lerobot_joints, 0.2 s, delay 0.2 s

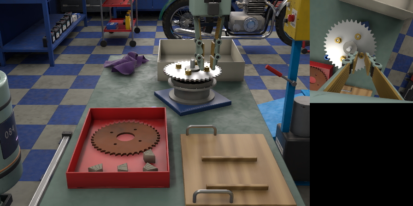R joints -15 36 104 0 39 98, 759 197 146, 0 0 -100, 99 13 0, 25. Torso joints 158. Camera 635 -1069 561, -4 91 -41, 100 4 -1
{"j1.pos": -15.1, "j2.pos": 36.5, "j3.pos": 104.5, "j4.pos": 0.1, "j5.pos": 38.9, "j6.pos": 97.6, "grip.pos": 14, "t1.pos": 157.9}

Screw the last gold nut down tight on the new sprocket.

{"j1.pos": -15.1, "j2.pos": 36.5, "j3.pos": 104.4, "j4.pos": 0.3, "j5.pos": 39.0, "j6.pos": 58.4, "grip.pos": 14, "t1.pos": 157.9}
